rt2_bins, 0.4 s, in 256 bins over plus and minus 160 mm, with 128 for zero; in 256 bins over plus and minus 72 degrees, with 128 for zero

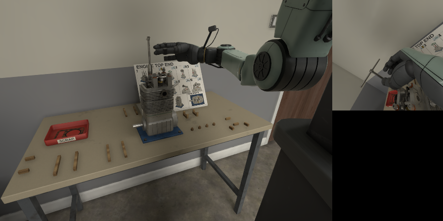R 516 306 1129, -37 93 -2, 93 37 0, 21, tips 19 36 149, 31 76 150, 8 76 150, -13 48 80. Base. Camera -214 221 1218, 89 7 -45, 8 -100 -1

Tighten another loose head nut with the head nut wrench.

0 118 153 124 129 128 128 208 128 128 128 128 128 128 128 128 128 128 128 128 128 128 128
